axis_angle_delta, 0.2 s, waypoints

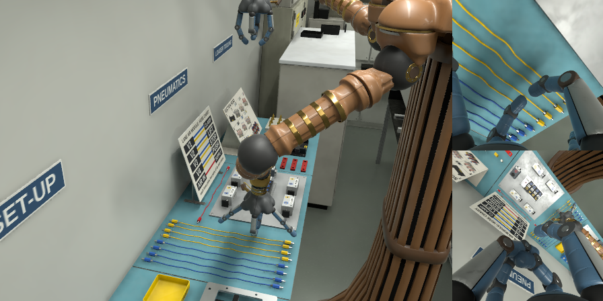R 579 -224 725, 0 0 -100, 0 100 0, 0, tips 0 14 157, 30 0 179, 0 -11 127, -30 0 179. L 464 107 55, 0 0 -100, -1 -100 0, 12, tips 0 16 163, 146 0 157, 0 -16 162, -146 0 157. Base. Camera 252 1447 1071, 22 -87 -44, -97 -26 2

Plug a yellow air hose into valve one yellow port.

right position: 0.0 0.1 -0.1; rotation: -0.68 0.73 0.00 0.1; thumb: 0.0 1.9 -2.6; index: 0.0 0.0 0.0; middle: 0.0 -0.8 -0.3; ring: 0.0 0.0 0.0
left position: 0.0 0.0 0.0; gripper: 1.3; thumb: 0.0 0.1 0.1; index: 0.0 0.0 0.1; middle: 0.0 0.0 0.0; ring: 0.0 0.0 0.0
base: 0.0 0.0 0.0
